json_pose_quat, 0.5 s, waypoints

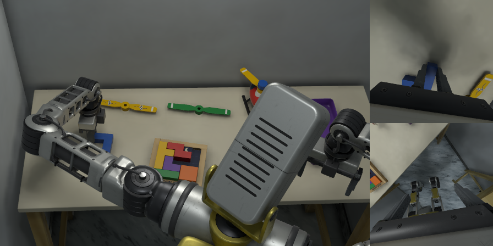R 313 -137 299, 0 0 -100, 0 -100 0, 110. L 345 564 24, -1 0 -100, 93 37 -1, 24. Base. Camera -560 -125 1448, 59 25 -77, 44 -90 5
{"right": {"position": [0.313, -0.137, 0.299], "rotation": [0.000, 1.000, 0.000, 0.000], "gripper": 0.110}, "left": {"position": [0.345, 0.564, 0.024], "rotation": [0.003, -0.560, -0.829, 0.002], "gripper": 0.024}, "base": [0.000, 0.000, 0.000]}

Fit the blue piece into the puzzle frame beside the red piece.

{"left": {"position": [0.352, 0.540, 0.080], "rotation": [0.002, -0.622, -0.783, 0.001], "gripper": 0.011}}
